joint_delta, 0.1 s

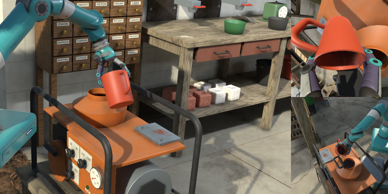R joints -59 39 74 -47 68 -122, 403 386 191, 44 -6 -89, -89 6 -45, 94, tips 0 -54 124, 10 53 124, -10 55 124. Torso joints 533. Camera 728 -1150 700, -13 93 -34, 99 16 7

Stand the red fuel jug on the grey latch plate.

R570519449606483443486t500519503i500469501m500482503
